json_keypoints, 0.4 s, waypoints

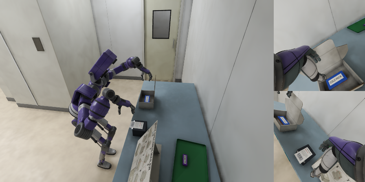R 421 -246 277, 0 0 -100, 91 42 0, 80, tips 15 -1 125, 21 94 125, 4 94 125, -12 95 122. L 499 267 283, 2 -8 -100, -100 -3 -2, 51, tips 15 -14 125, 21 -80 125, 4 -82 126, -12 -82 121. Base. Camera 693 -1042 995, -19 82 -54, 98 20 -4
{"right": {"points": [421.2, -245.6, 396.5, 375.2, -266.6, 276.8, 466.2, -224.7, 276.3], "thumb": [15.4, -0.9, 124.7], "index": [20.8, 94.3, 125.2], "middle": [3.8, 94.2, 125.1], "ring": [-12.3, 94.8, 121.8]}, "left": {"points": [496.1, 276.0, 402.8, 463.3, 265.6, 282.4, 534.6, 268.1, 283.9], "thumb": [15.4, -14.5, 124.5], "index": [20.9, -79.9, 125.4], "middle": [4.3, -81.7, 125.6], "ring": [-12.3, -82.1, 121.2]}, "base": [0.0, 0.0, 0.000]}

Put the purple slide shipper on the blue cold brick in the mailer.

{"right": {"points": [421.4, -245.9, 396.6, 375.4, -266.8, 276.7, 466.4, -224.8, 276.4], "thumb": [15.2, -0.9, 124.7], "index": [20.8, 94.4, 125.2], "middle": [3.8, 95.0, 124.9], "ring": [-12.9, 94.5, 121.8]}, "left": {"points": [503.6, 200.8, 473.0, 475.2, 200.6, 350.8, 548.0, 200.7, 355.7], "thumb": [15.4, -12.5, 124.5], "index": [20.9, -80.9, 125.4], "middle": [4.3, -80.7, 125.6], "ring": [-12.3, -81.9, 121.2]}}
